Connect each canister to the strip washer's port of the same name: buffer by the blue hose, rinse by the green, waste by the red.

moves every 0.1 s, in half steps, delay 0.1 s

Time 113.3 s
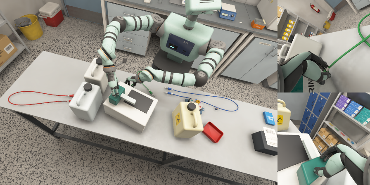C558 R482663350520598497504497400029t516518605i520559605m505560605e476628445 L500700383487596476587500451007t512471605i520454605m505450605e596650369

Rt491501500 Li494525484
hold
Rt490501500m501516505 Lm498528482
Lt509453460i494525484
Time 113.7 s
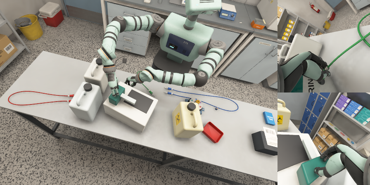C558 R482663350520598497504497400028t515519605i520559605m505560605e476628445 L500700383487596476587500451004t513469604i520454605m505450605e596650369

Rm502515505
Rt492500499
hold
Rt494500499
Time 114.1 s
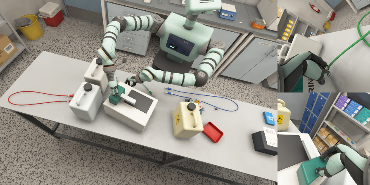C558 R481663350520598498504497400027t511520605i520559605m506560606e476628445 L500700383487596476587500451004t514469604i520455605m505450605e596650369

Rm501516504
Rt497499500 L495500489
Rt498499500m500516504 L492500481
Rt499499500 L489500473
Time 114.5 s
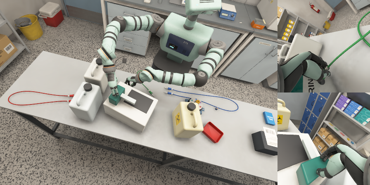C558 R481663350520598497504496400027t508520604i520559605m506560605e476628445 L500700382487596476587500451004t514469604i520455605m505450605e596650369

Rt500498501 L490500469
Rt502497501 L490500467
R499540490t503495501 L490500465
R499542488m500511504 L490498463
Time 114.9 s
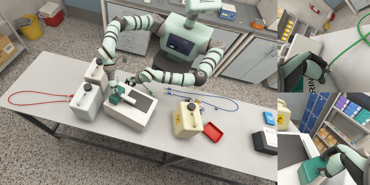C558 R482663351519598496504495400026t508523604i520559605m505563606e476629446 L499700382487596477586500450004t517469604i521454605m506450605e595651370

R501544488t504493502 L490498461
Rt505493502m500510504 L492498463
Rt506492502m500509504 L494498467
Rm500508504
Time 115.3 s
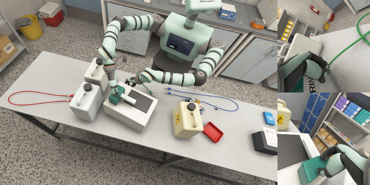C558 R482663351519598496504495400026t508523604i520559605m505563606e476629445 L499701381487596477586500449004t518467603i522453605m506449606e595652370

Rt507491502m500508504 L492498467
Rt508491501m500508503
Rt508491501m500507504
Rt508491501
